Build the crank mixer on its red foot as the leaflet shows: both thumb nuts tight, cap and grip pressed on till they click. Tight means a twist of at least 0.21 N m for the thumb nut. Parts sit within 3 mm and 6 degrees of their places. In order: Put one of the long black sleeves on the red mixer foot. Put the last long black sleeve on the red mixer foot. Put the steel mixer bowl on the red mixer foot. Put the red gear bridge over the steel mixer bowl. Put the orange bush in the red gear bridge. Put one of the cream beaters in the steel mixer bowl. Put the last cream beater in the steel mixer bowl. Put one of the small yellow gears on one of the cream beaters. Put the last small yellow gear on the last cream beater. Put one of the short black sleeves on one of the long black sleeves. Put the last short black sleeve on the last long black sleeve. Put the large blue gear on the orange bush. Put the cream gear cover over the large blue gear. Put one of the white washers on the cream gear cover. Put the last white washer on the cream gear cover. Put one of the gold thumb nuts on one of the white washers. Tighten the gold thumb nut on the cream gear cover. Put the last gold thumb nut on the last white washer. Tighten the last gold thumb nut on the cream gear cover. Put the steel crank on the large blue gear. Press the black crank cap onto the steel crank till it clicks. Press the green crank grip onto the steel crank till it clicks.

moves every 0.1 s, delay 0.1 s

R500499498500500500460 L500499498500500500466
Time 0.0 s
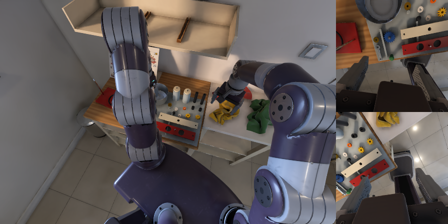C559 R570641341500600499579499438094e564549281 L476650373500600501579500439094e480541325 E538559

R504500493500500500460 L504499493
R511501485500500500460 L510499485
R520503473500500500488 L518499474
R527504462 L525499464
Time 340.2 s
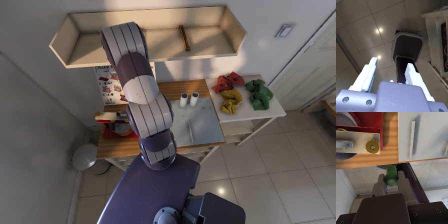C558 R468663345509598483597496525027e477546324 L404653208499600500540500592060e442538203 E433558

R464500517499488502500
R461500519499487503500
R465500517498489503500
R473500513499491502500
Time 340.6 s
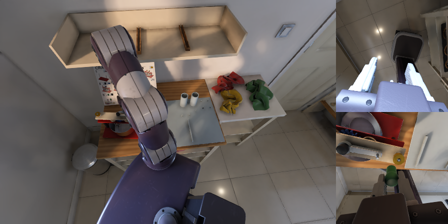C558 R453664352510598482591499542027e469551328 L404653208499600500540500592060e442538203 E433558

R484502507500495502500
R493504503500498501500
R498503500500499501500
hold
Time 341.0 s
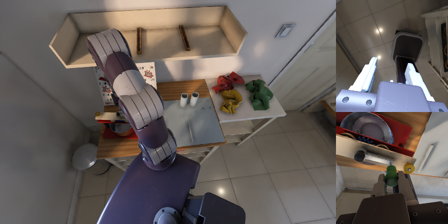C558 R448665355509598482589500546027e466553330 L404653208499600500540500592060e442538203 E433558

hold
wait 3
R502499499
hold
hold
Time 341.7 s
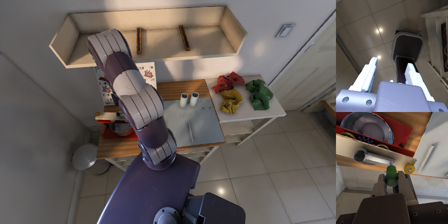C558 R448665354509598482589500547027e466553330 L404653208500600500540500592060e442538203 E433558

hold
R500500499
R500502499
R500504499
R500505499
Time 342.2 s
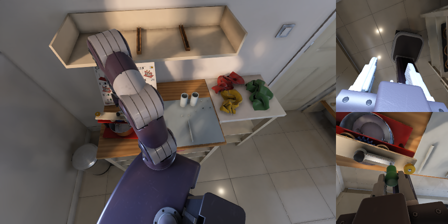C558 R448666354509598482588500547027e466554330 L404653208499600500540500592060e442538203 E433558

R501504500
R501503500
R500503499
R500504499
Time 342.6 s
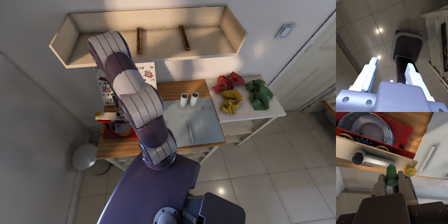C558 R448668354509598482589500547027e465555331 L404653208499600500540500592060e442538203 E433558

R501504500
R501504500
R501504499
R500503499
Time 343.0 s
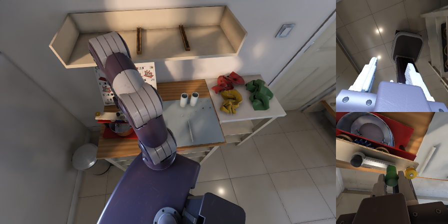C558 R448670354509598482588500547027e465557332 L404653208500600500540500592060e442538203 E433558

R500503499
R501504499
R501504499
R501505499
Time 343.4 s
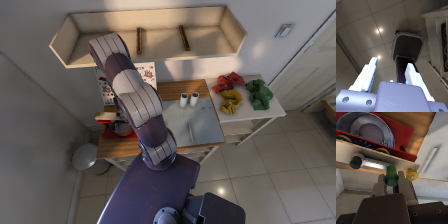C558 R448672355509598482588501547027e464557333 L404653208499600500540500592060e442538203 E433558

R501507499
R500500500500500500500
hold
hold
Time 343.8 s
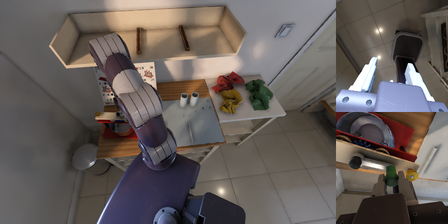C558 R448672355509598482588501547027e464557333 L404653208499600500540500592060e442538203 E433558

hold
hold
hold
R500500499
R501500498
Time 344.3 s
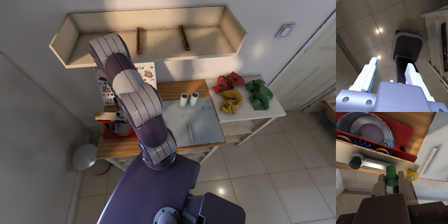C558 R448672355509598482588501547027e464557333 L404653208499600500540500592060e442538203 E433558

hold
R500499498
hold
hold
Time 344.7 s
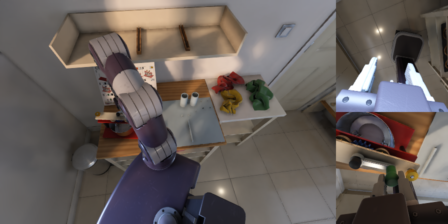C558 R448672354509598482589500546027e464557332 L404653208499600500540500592060e442538203 E433558

R500500499500500500500
hold
hold
R501500499500500500515
R501500499500500500514
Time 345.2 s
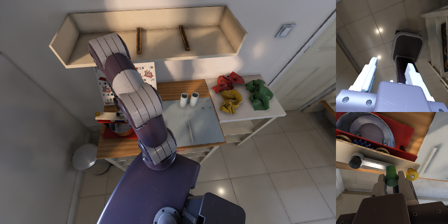C558 R448672354509598482589500546040e464557333 L404653208499600500540500592060e442538203 E433558

hold
hold
R500497499
R500489499
R501480499
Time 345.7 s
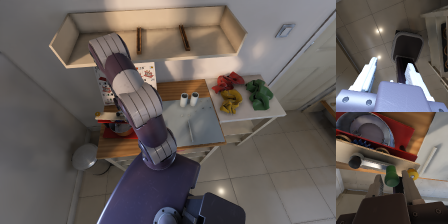C558 R448671354509598482589500546041e465556332 L404653208500600500540500592060e442538203 E433558

R504477496501500500500
R508479490502500501500
R514483479504500502500
R522487469506500503500
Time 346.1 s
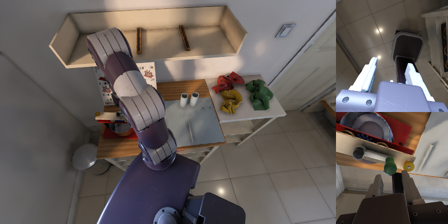C558 R450662351508599485589500546041e470548324 L404653208500600500540500592060e442538203 E433558

R527489462507500503500
R528489461507500503500
R524490466506500503500
R520492472504500502500e518485474 Le501500500
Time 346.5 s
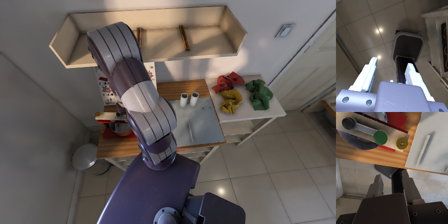C558 R461658336503600496588500547041e480539308 L404653208500600500540500592060e442538203 E433558

R514494481502500501500e511490483
R509497488501500501500e508495488
R504499495501500500500e504499494
R502499498e500500498
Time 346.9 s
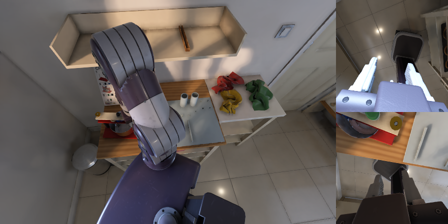C558 R466656329500600500588500547041e484537302 L404653208499600500540500592060e442538203 E433558

Re499500501
hold
hold
hold
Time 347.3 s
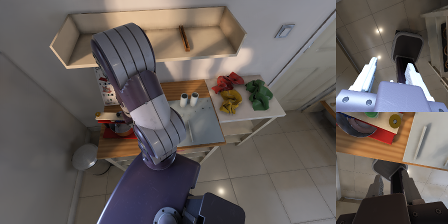C558 R466656329501600500588499547041e484537303 L404654208499600500540500592060e442538203 E433558

hold
R499499501
hold
hold
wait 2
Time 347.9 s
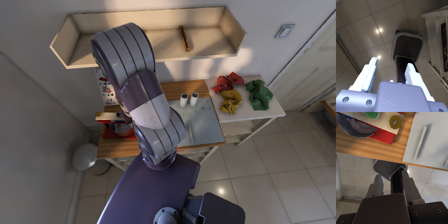C558 R466656329501600500588499547041e484537303 L404654208499600500540500592060e442538203 E433558

hold
hold
hold
hold
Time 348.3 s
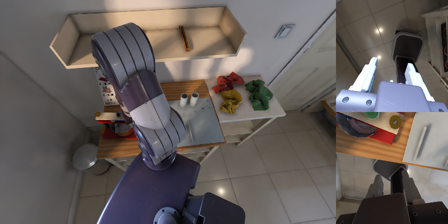C558 R466656329501600500588499547041e484537303 L404654208499600500540500592060e442538203 E433558

hold
hold
hold
hold
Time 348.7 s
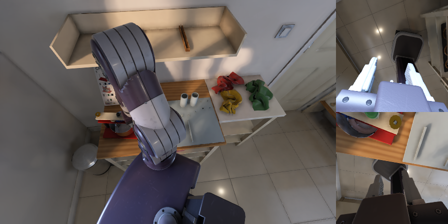C558 R466656329501600500588499547041e484537303 L404654208499600500540500592060e442538203 E433558

done
